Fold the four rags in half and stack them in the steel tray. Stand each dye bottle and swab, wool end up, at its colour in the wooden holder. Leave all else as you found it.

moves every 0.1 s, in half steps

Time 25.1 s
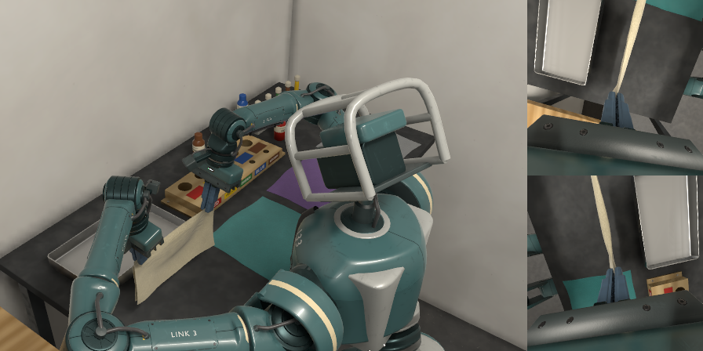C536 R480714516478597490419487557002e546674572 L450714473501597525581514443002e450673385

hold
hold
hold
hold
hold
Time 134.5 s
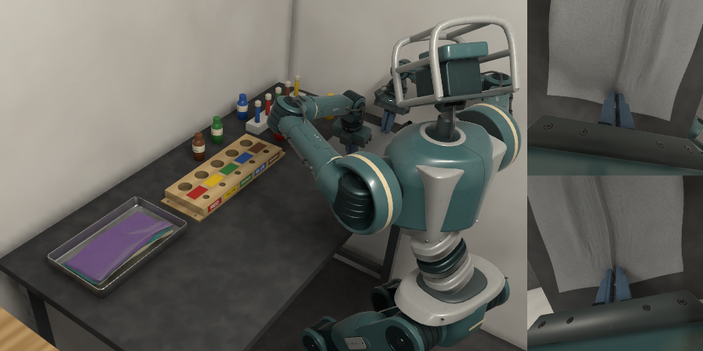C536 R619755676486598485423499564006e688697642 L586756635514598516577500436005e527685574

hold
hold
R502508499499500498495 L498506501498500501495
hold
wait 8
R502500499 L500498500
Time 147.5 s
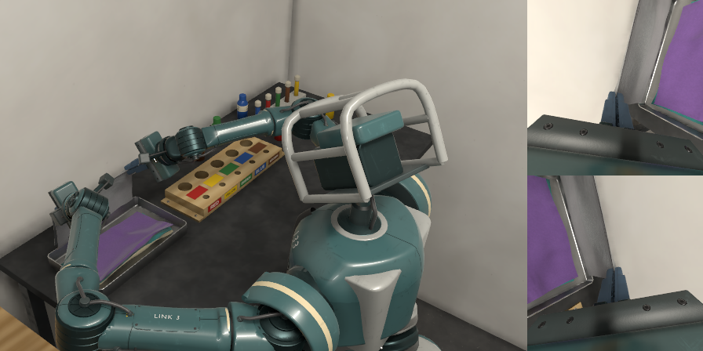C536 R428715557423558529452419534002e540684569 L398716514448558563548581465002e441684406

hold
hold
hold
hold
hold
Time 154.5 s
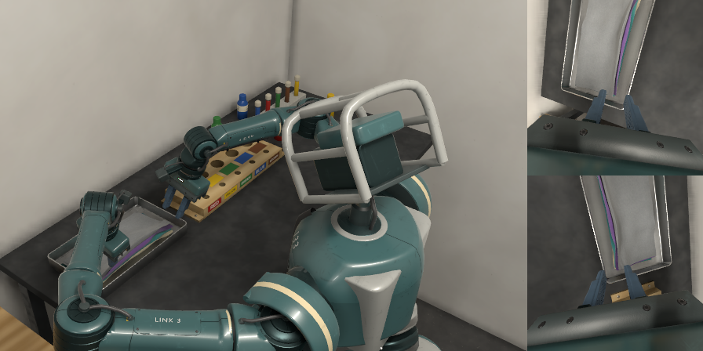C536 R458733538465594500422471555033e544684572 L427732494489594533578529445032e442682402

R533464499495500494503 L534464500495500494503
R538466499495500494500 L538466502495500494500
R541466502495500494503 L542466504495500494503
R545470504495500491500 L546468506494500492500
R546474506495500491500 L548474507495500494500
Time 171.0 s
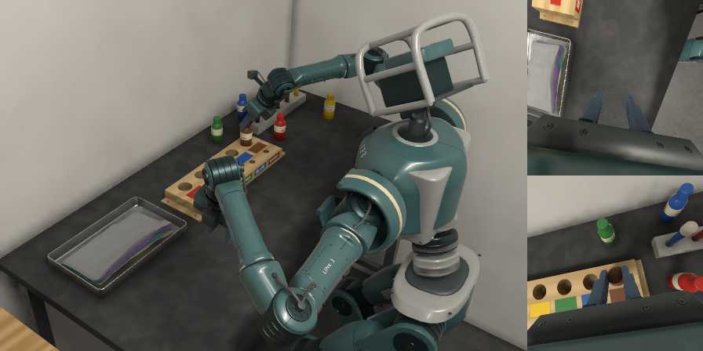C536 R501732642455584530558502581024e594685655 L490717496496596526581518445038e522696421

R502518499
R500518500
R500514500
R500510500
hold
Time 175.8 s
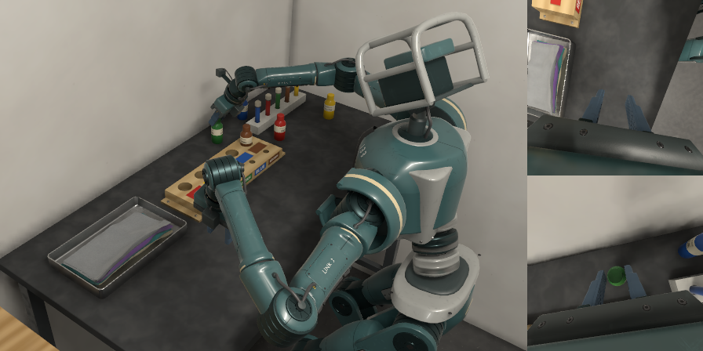C536 R477737657456584532559500581034e576690644 L490717496496596526581518445038e522696421

R500500500500500500496
hold
R500500500500500500496
hold
R500500500500500500496
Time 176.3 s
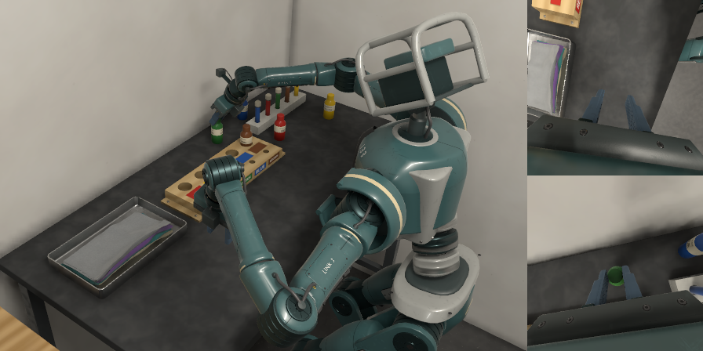C536 R477737657456584532559500581024e576690644 L490717496496596526581518445038e522696421

hold
R500500500500500500496
hold
R500500500500500500496
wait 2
R500490500
R500480500
R498472501
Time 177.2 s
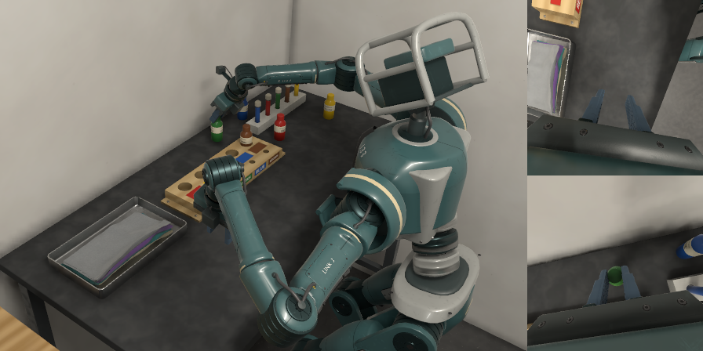C536 R477734657456584532559500581023e576689644 L490717496496596526581518445038e522696421

R499470498
R500470497
R499470496
R499474493
R498478486
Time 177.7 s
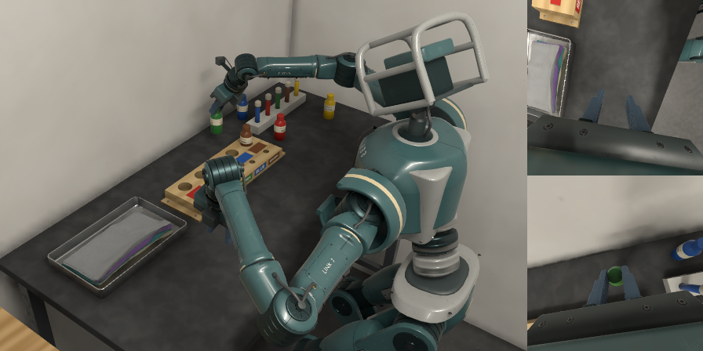C536 R477727655456584532559500581023e576685644 L490717496496596526581518445038e522696421

R495482473
R495482457
R496484446
R496488439
R496492439
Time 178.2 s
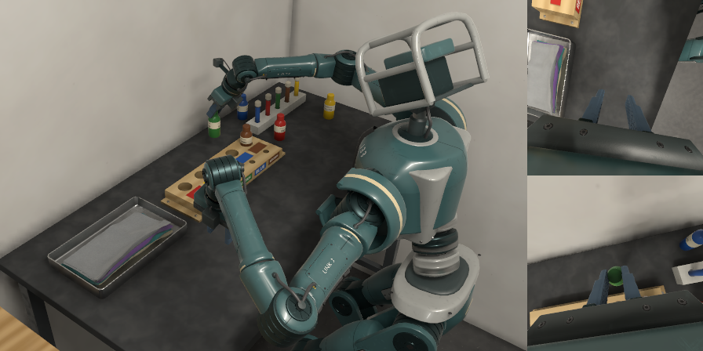C536 R476723642456584532559500581023e573682641 L490717496496596526581518445038e522696421

R498494442
R502498443e488486486
R506500445
R508500444
R508502444
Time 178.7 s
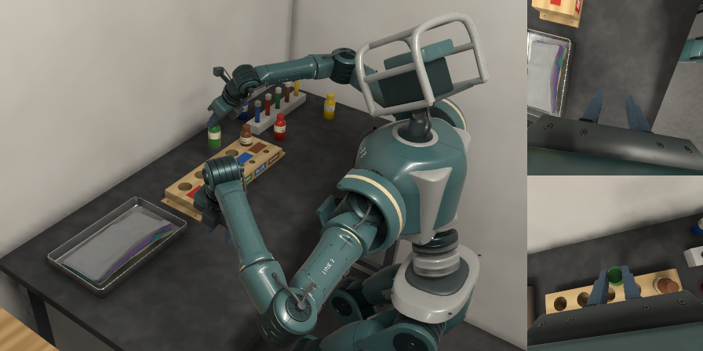C536 R477722626456584532559500581023e571679638 L490717496496596526581518445038e522697421

R507502450
R508504457
R508504462
R506504469
R505506478
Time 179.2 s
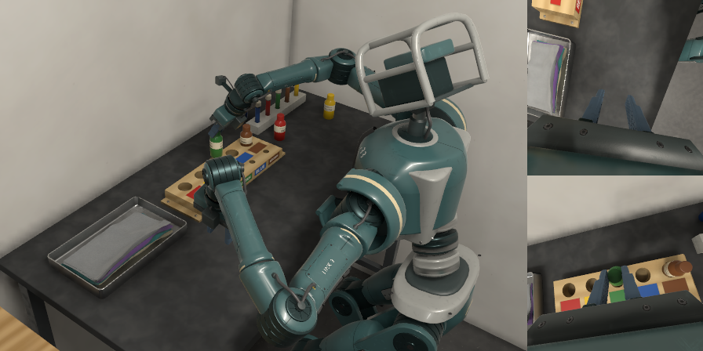C536 R479724615456584532559500581023e568679635 L490717496496596526581518445038e522697421

R504510483
R503514487
R502514490
R501510494
hold
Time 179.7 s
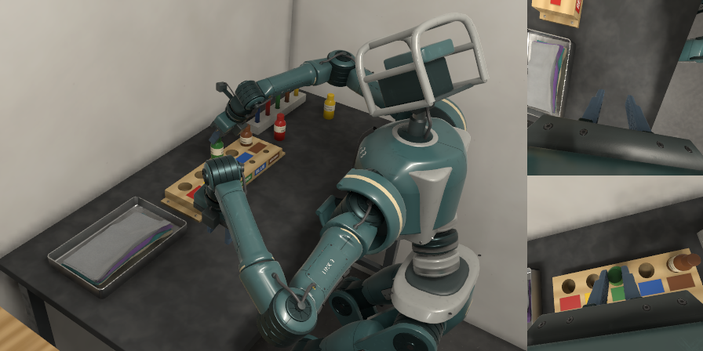C536 R480727612456584532559499581023e567680634 L490717496496596526581518445038e522697421

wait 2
R501502502
R500504503501500502500
R498506501
R500508500
R502508499
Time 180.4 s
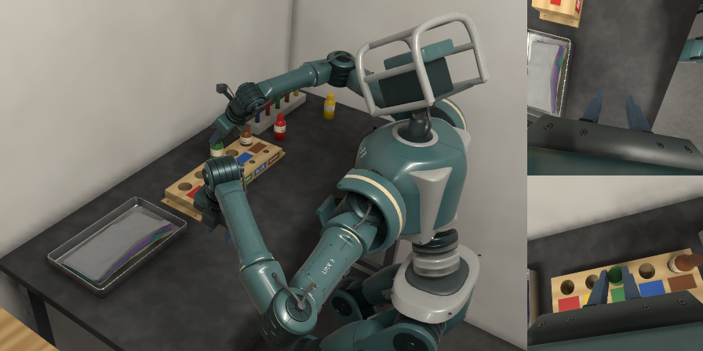C536 R480728613456584533559499581023e567681635 L490717496496596526581518445038e522697421

R500506500
R500506500
R500506500
R500504500
hold
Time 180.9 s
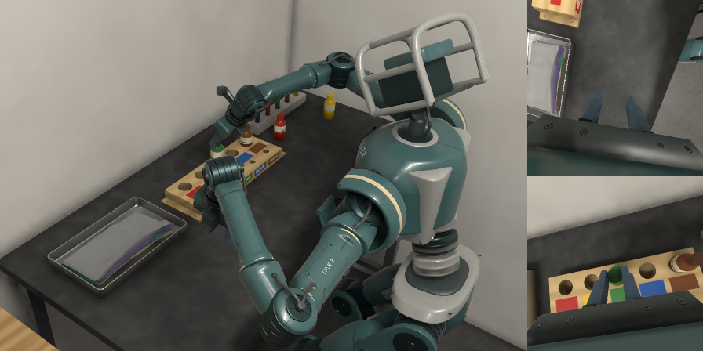C536 R480730613456583533559499581023e567681635 L490717496496596526581518445038e522697421

hold
R500506500
R500512500
R502518499
R502520499
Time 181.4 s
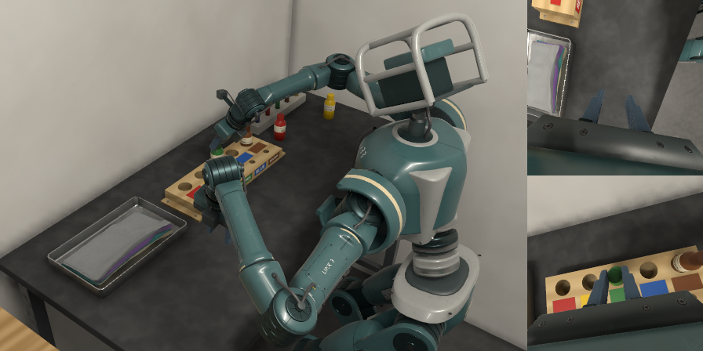C536 R480732613456584533559499581023e567683635 L490717496496596526581518445038e522697421

R500518500
R500514500
hold
R500502500
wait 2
R500500500500500500523
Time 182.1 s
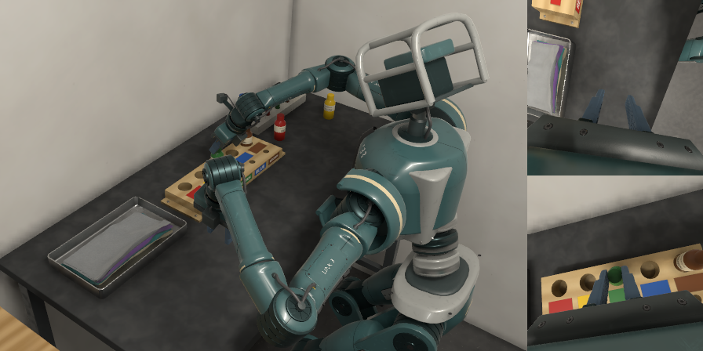C536 R480735613456584533559499581023e567684635 L490717496496596526581518445038e522697421

R500498500
hold
hold
hold
hold
hold
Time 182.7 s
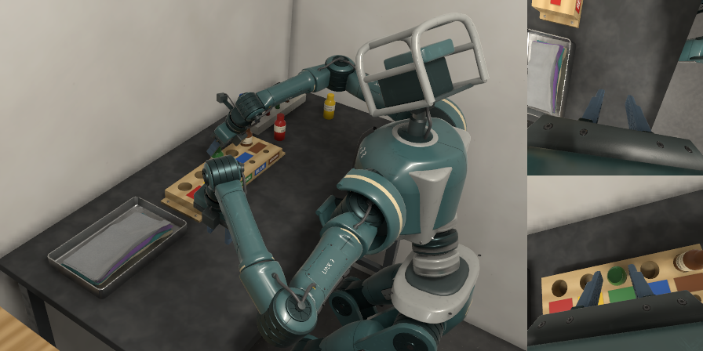C536 R480735613456583533559499581046e567684635 L490717496496596526581518445038e522697421

R500488500
R500476500
R500470500
R498470501
R499476506
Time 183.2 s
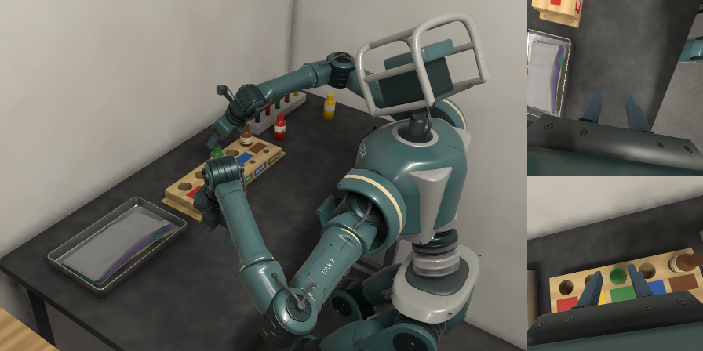C536 R480728613456583533559500581046e567681635 L490717496496596526581518445038e522697421

R501484510
R501488526
R499490543
R499490561
R501492572499498498500
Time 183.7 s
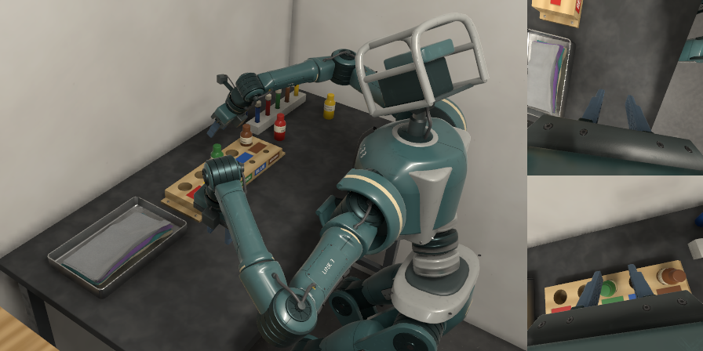C536 R480725624456584533559500581046e571680638 L490717496496596526581518445038e522697421

R503496578
R506498579
R507500575
R508502569
R511502566
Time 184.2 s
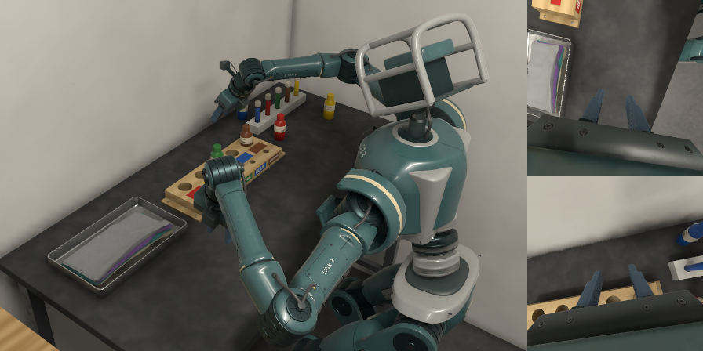C536 R481725645456584532558500581046e578682644 L490717496496596526581518445038e522697421

R513500565
R513500565e523498515
R514502567
R518502566
R520502564
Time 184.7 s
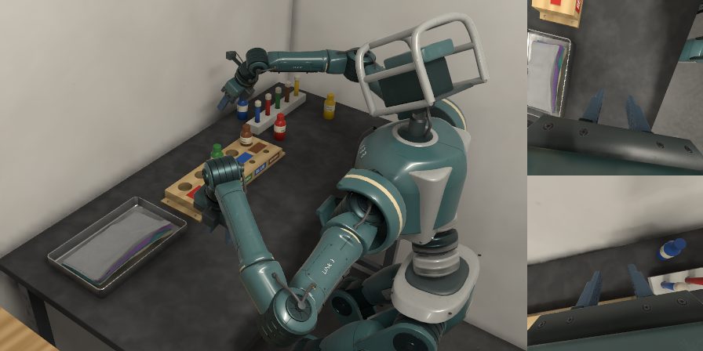C536 R485725661456584532558500581046e584683649 L490717496496596526581518445038e522696421

R521502563
R524504560
R526506559
R525506555
R525508552
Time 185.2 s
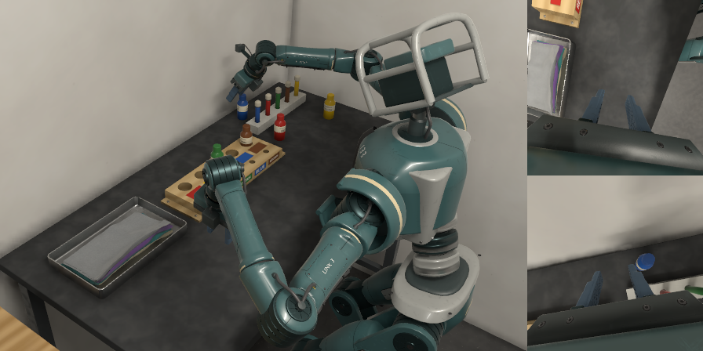C536 R492727680456584532558500581046e590686653 L490717496496596526581518445038e522696421

R525508549
R522508542
R521508537
R520508533
R519508529
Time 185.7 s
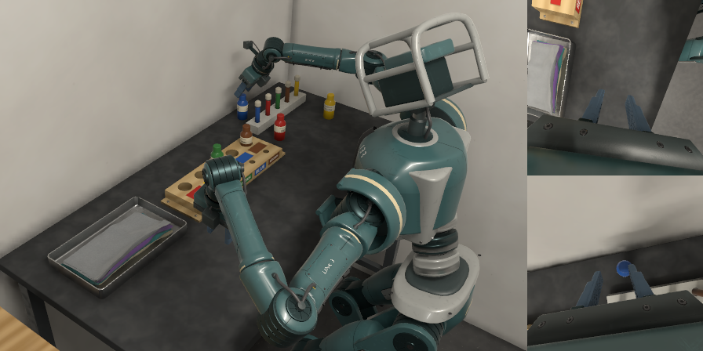C536 R498729691456584532558500581046e594688655 L490717496496596526581518445038e522696421

R515506524
R510504518
R506502510
hold
hold
hold
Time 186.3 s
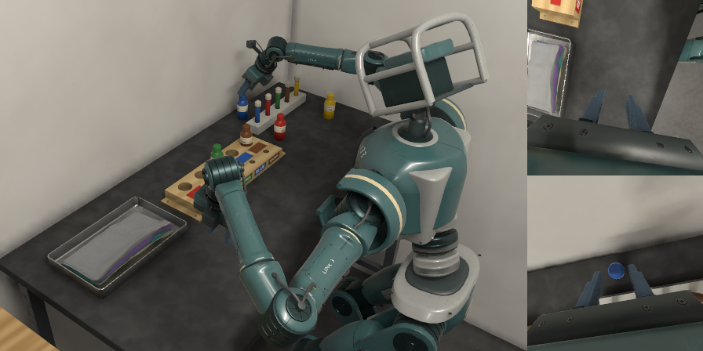C536 R500730694456584532558500581046e596689656 L490717496496596526581518445038e522696421

R496508501
R493518504
R491526505497500500500
R490528506
R488524505
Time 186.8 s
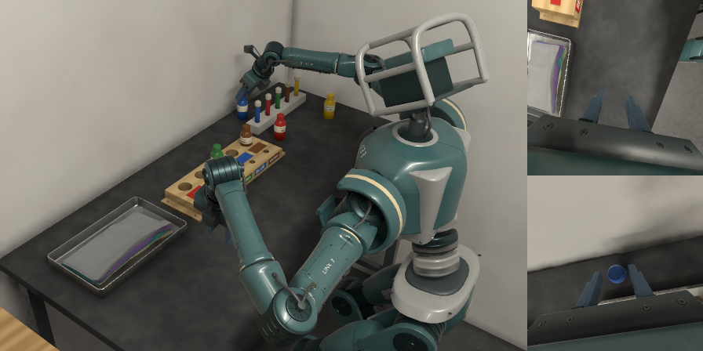C536 R497735695456584531558501581046e593691655 L490717496496596526581518445038e522696421

R493518504
R497510503
hold
hold
hold
R500500500500500500496
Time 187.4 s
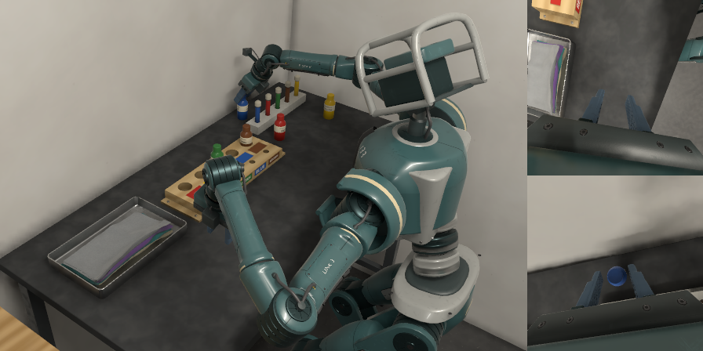C536 R497737696456584531558500581046e592692654 L490717496496596526581518445038e522696421

hold
R500500500500500500496
hold
R499500498500500500496
hold
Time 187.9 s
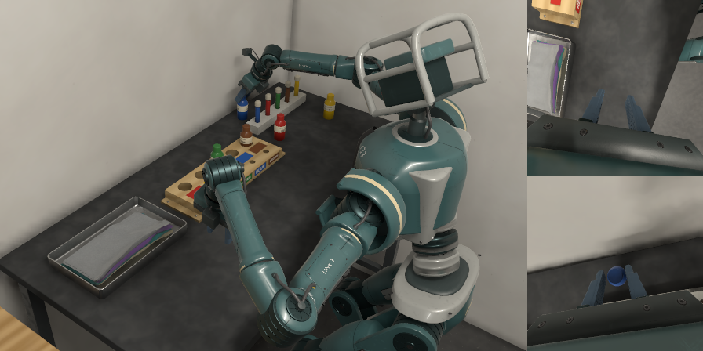C536 R497737696456584531558500581035e592692654 L490717496496596526581518445038e522696421

R500500500500500500496
hold
R500500500500500500496
hold
R500500500500500500496
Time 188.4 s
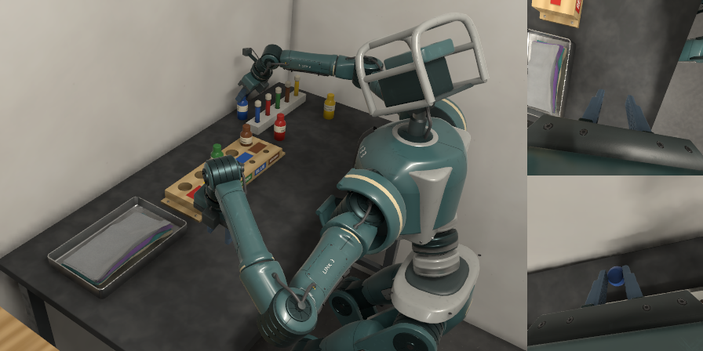C536 R497737696456584531558500581025e592692654 L490717496496596526581518445038e522696421

hold
R500502500500500500496
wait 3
R500502500500500500506
hold
hold
R498492501
R498482501
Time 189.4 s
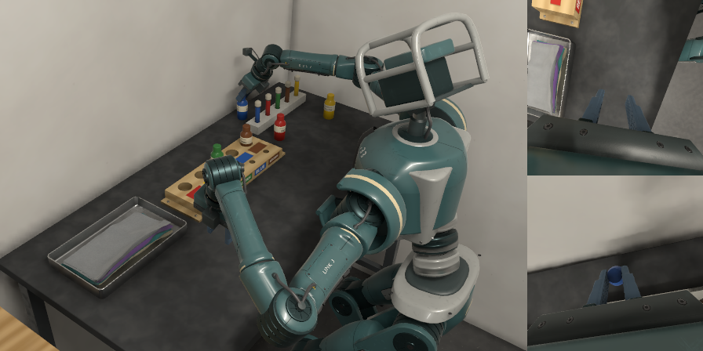C536 R497737696456584531558500581023e592692654 L490717496496596526581518445038e522696421

R499470498
R500468497
R499472496
R498474494
R495476488
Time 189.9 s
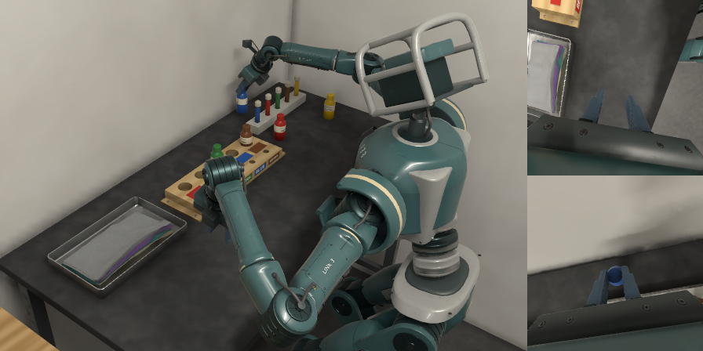C536 R496729695456584531558500581023e592689654 L490717496496596526581518445038e522696421

R492480481
R487482469
R481484459
R476486450
R473488442
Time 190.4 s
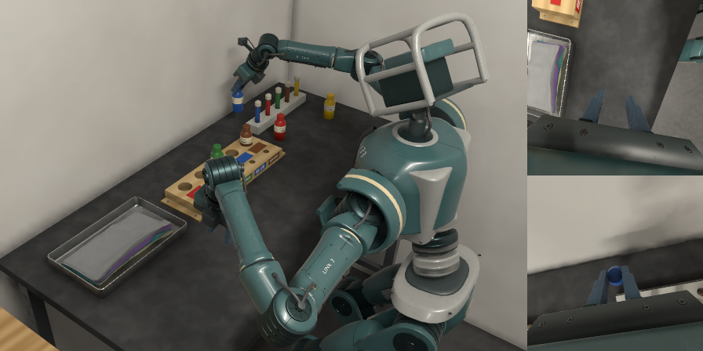C536 R492724685456584531558500581023e590686653 L490717496496596526581518445038e522696421

R474490441e485482489
R477492444e485482489
R477494444e483492488
R477496444
R478498443
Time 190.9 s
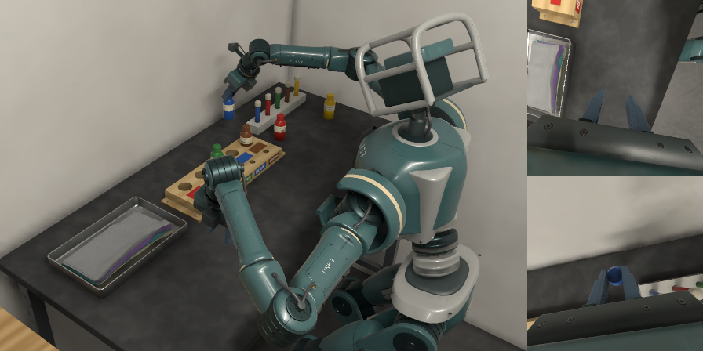C536 R486723669456584531558500581023e585683649 L490717497496596526581518445038e522696421

R481496443
R484498443
R487498443
R491500442
R494500443
